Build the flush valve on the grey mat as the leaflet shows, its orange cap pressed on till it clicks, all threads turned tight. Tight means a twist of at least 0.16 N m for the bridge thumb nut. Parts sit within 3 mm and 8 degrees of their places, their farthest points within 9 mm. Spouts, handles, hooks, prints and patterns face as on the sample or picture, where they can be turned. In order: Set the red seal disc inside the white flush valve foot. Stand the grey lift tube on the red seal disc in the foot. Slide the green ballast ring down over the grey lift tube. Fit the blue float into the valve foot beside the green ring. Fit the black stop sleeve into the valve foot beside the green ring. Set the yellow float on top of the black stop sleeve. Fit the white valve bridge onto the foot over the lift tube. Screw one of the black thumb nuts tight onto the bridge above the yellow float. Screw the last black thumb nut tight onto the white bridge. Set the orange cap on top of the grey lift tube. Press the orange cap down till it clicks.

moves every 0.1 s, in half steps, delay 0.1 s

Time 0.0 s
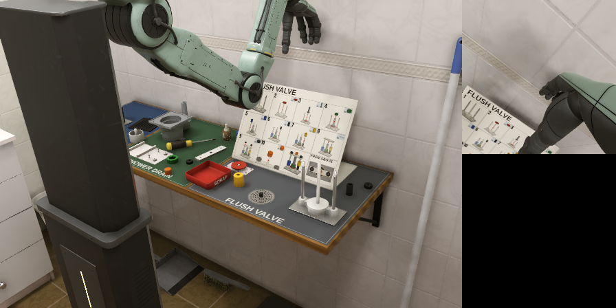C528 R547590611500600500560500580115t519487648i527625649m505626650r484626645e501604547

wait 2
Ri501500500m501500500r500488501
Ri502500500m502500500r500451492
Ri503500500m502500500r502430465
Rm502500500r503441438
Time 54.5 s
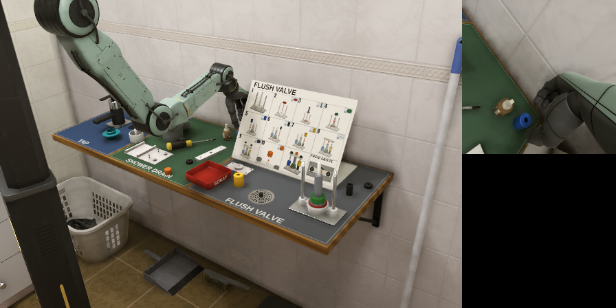C528 R498676658513599495536500593055t519519648i531593650m508594650r486548580e432629563

R500502498t500502500i499497499m500497499
R500512500t500505500i499494499m500494499
R500524500
R500532500t500504500i500496500m500495500
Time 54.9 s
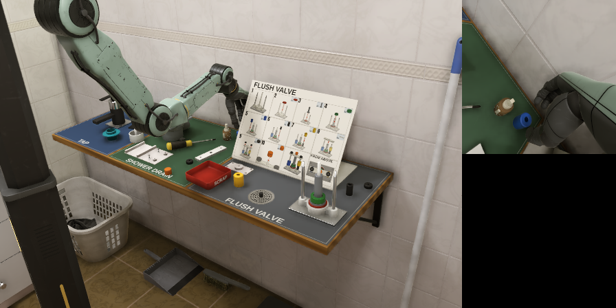C528 R498677658513599495536500593051t520521648i531590650m508591650r486548580e431629563

R500536498t500503500i500496500m500496500
R500534498t500503500m500496500
R500528500t500503500i500496500m500496500
R500518500t500504500i500497500m500496500
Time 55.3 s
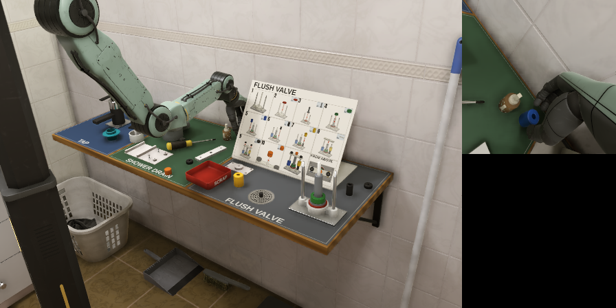C528 R497685658513599495536500593040t520525648i530585649m508585649r486548580e431630563

R500512500i500497500m500496500
Rt500504500i500497500m500496500
Rt500504500i500497500m500496500
Rt500504500i500497500m500496500
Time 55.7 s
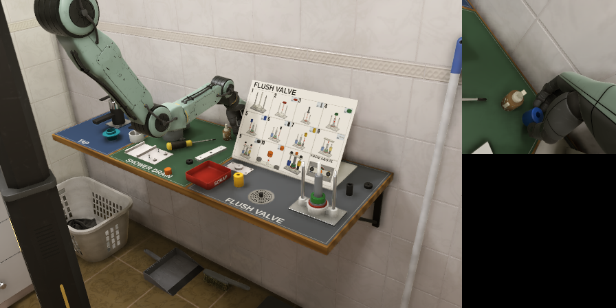C528 R497688658513599495536500593032t520529648i530581650m508580649r486548580e431630563

Rt500504500i500497500m500495500
Rt500499500i500496500m500501500
Rt500502499i500501500m500499499
Rt500507499i500499500m500497499r500500498
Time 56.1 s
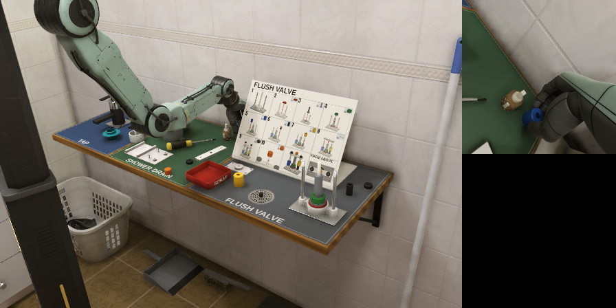C528 R497688658513599495536500593028t520530649i531578650m508577650r486548580e431630563

Rt501512497i500498499m499495498r500500496
R500496500498498500500t500506499i500498499m500497499
R496486500500496500500t500506499i499497499m500496499r500500496
R492468501502496500500t500506499r500500497
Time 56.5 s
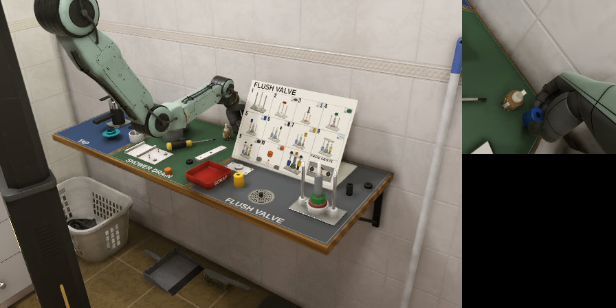C528 R497687658513599495536500593026t520533648i531579650m508578650r486548576e431630563

R484442498502492500500t500507499r500500497
R479418494502488498500t500508498i500496499m500495498r500501497
R478404484504486498500t500509498r500501497
R481400472506486497500t500510498m499494498r500501497
